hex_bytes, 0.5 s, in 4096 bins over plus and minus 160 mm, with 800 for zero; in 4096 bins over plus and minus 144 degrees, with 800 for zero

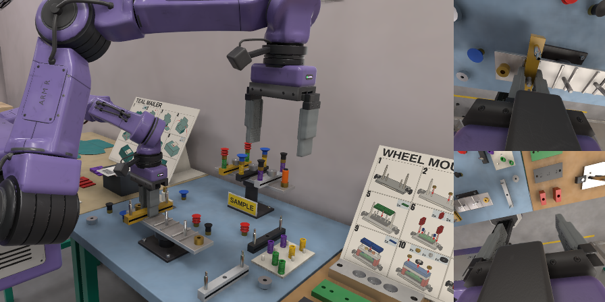R 89 140 568, 0 100 0, 71 0 -70, 94. L -184 399 841, 0 100 0, 73 0 -68, 19. Base. Camera 477, 1 27 96, 100 -4 0

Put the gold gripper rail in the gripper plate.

8008008008008008006CF800800800800800800A2D800800800
